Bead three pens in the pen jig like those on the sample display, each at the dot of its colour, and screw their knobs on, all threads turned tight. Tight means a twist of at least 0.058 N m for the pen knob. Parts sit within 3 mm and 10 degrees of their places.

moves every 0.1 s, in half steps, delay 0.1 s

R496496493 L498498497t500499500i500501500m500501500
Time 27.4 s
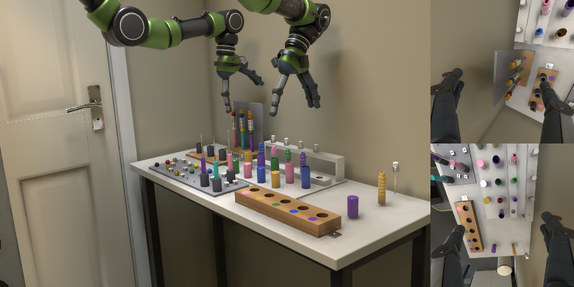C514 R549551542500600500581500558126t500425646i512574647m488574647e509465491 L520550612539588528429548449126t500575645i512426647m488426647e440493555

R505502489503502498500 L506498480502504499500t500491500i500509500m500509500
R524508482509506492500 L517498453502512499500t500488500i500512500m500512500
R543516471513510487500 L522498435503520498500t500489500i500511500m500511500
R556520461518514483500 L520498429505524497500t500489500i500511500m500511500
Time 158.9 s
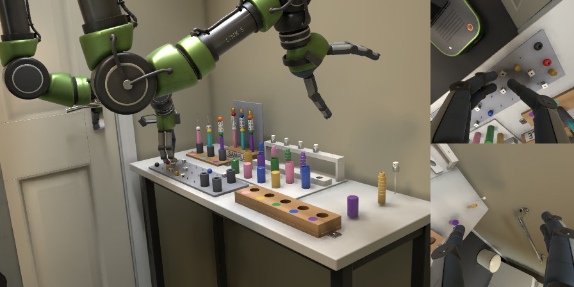C514 R567531483577558526561421495126t500425646i512574647m488574647e460518441 L459591585500600500513500599016t500517645i512484647m488484646e382519526

L498536504t500499500i500502499m500501500
L498540504500498500500t500497499i500503499m500502499
L499538503t500499500i500501500m500501500
L498528501t500501501i500499501m500500501
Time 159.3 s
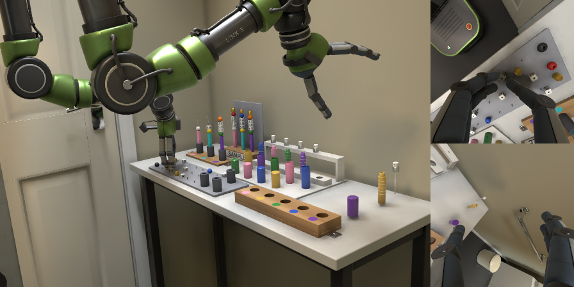C514 R567531483577558526561421495126t500425646i512574647m488574647e460518441 L459596586500600500512500599011t500515645i512487646m488486646e383519527

L497518499t500501501
L497508499
hold
hold
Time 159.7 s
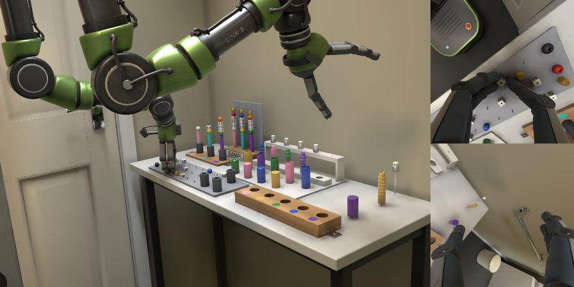C514 R567531483577558526561421495126t500425646i512574647m488574647e460518441 L459599586500600500511500599013t500515646i512486647m488485647e384519527

hold
hold
Lm500501499
L500500500
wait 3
Lt500495500i500505500m500504501
hold
Lt500495500i500506500
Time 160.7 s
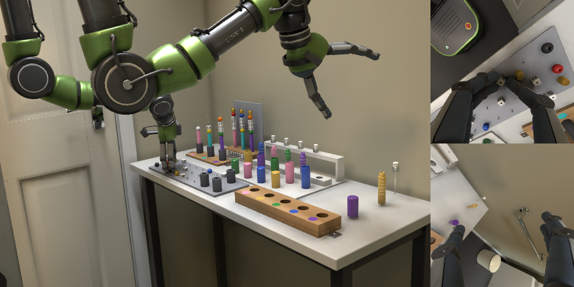C514 R567531483577558526561421495126t500425646i512574647m488574647e460518441 L459599586500600500511500599007t500512646i512487647m488488647e385519527

Lt500499500i500502500m500506500
Li500501499m500506499
Lt500497499i500504499m500502499
Lt500494498i500506498m500502499
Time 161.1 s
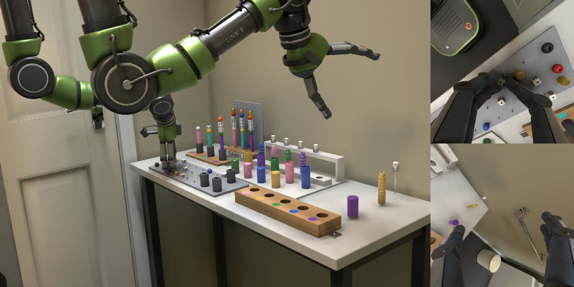C514 R567531483577558526561421495126t500425646i512574647m488574647e460518441 L459599586500600500511500599004t500512646i512488647m488493647e385519527

hold
Lm500502499
hold
L500500500
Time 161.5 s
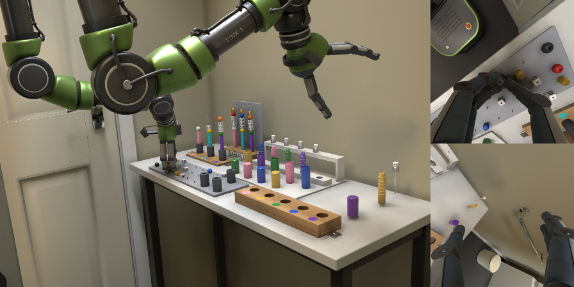C514 R567531483577558526561421495126t500425646i512574647m488574647e460518441 L459599586500600500511500599003t500510646i512488647m488493646e385519527

L500498500
L500494500
L497492499m500501500
L497492499t500497499
hold
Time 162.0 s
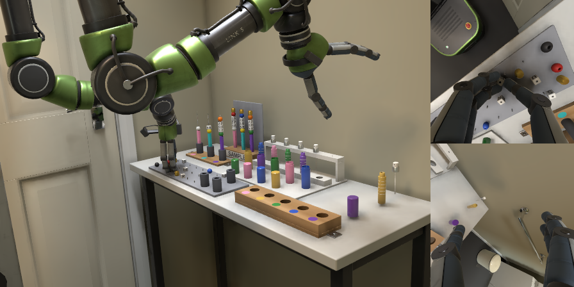C514 R567531483577558526561421495126t500425646i512574647m488574647e460519441 L459599586500600500511500599003t500510646i512488647m488493646e385519527

Lm500501499
hold
hold
L500478500
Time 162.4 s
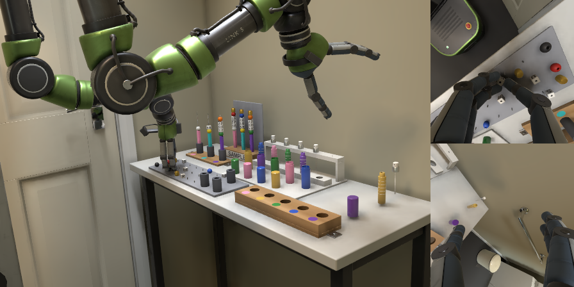C514 R567531483577558526561421495126t500425646i512574647m488574647e460518441 L459598586500600500511500599003t500511646i512488647m488493646e384519527

L502454503500502500500
L507418510498506501500
L510392515499510503500
L516370521498516504500
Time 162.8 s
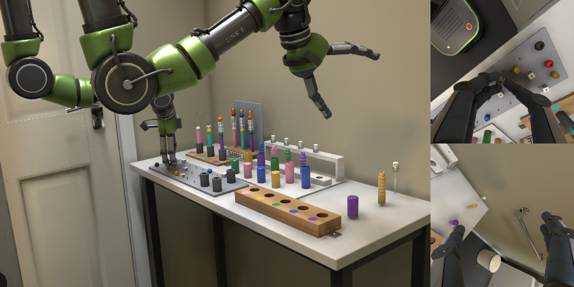C514 R567531483577558526561421495126t500425646i512574647m488574647e460518441 L460590587500600500513500599003t500511646i512488647m488493646e384519527

L518362524498520504500
L526362533498522504500t500496498i500506498
L534370545498524504500t500495498i500507498
L552390564498524504500
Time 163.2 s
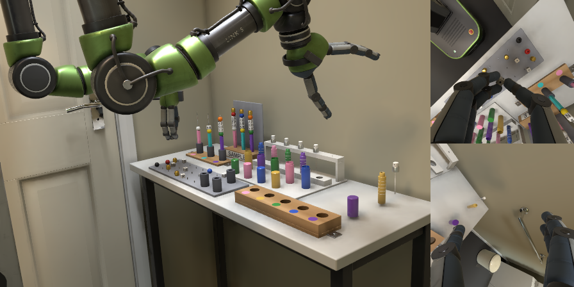C514 R567531483577558526561421495126t500425646i512574647m488574647e460518441 L463571590498600499522501598003t500511646i512488647m488493646e386519528

L564414583498524504500
L576446598498524504500
L583472608498522504500
L586492609498520504500
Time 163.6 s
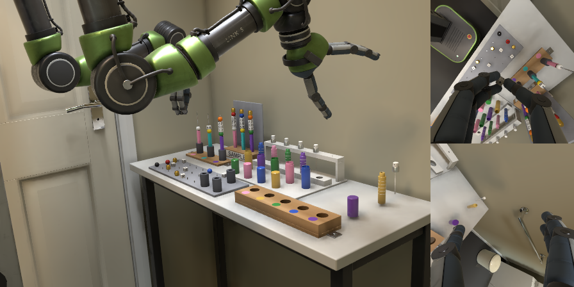C514 R567531483577558526561421495126t500425646i512574647m488574647e460519441 L474555604495600498537504593003t500510645i512488648m488493646e404516542

L583502604499518503500
L564508583501514502500
L545512557500510500500
L524512532
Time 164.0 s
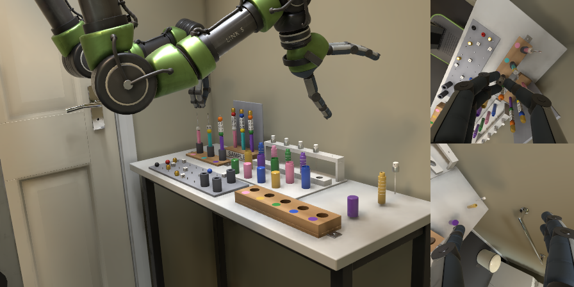C514 R567531483577558526561421495126t500425646i512574647m488574647e460519441 L486556619493600497545506589003t500510645i512488648m488493646e415510552

L511508517502502499500
hold
L501502502
hold
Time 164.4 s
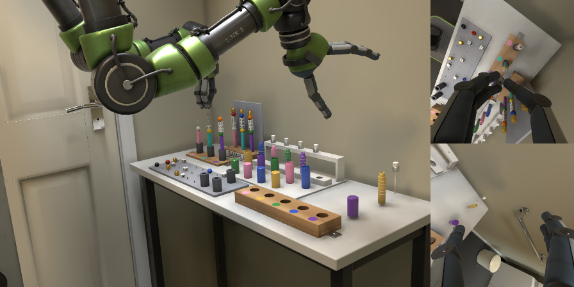C514 R567531483577558526561421495126t500425646i512574647m488574647e460519441 L489557624492600498547506588003t500510645i512488648m488493646e418508555

L499500498
hold
hold
hold
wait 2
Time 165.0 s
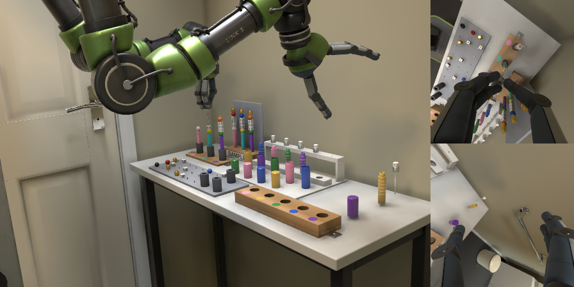C514 R567531483577558526561421495126t500425646i512574647m488574647e460519441 L489558624493600498547505588003t500510645i512488648m488493646e418508555

L496498498
hold
hold
L499498498i500508497m500500501
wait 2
